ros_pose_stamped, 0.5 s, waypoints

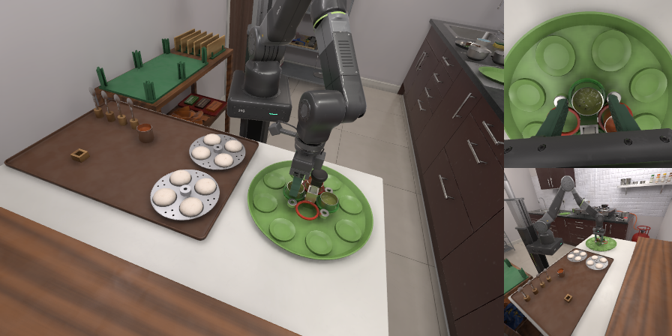R 601 105 67, 0 0 -100, -95 30 0, 58. Base. Camera 1092 -43 552, -74 4 -67, -4 99 10
pose: {position: {x: 0.6011, y: 0.1052, z: 0.0665}, orientation: {x: 0.593, y: -0.805, z: -0.002, w: 0.001}}
gripper: {position: 0.0580}
base: {forward: 0.0000, left: 0.0000, turn_left: 0.000}

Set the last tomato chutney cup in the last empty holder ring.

pose: {position: {x: 0.5638, y: 0.0173, z: 0.1084}, orientation: {x: 0.614, y: -0.790, z: -0.001, w: -0.001}}
gripper: {position: 0.0640}
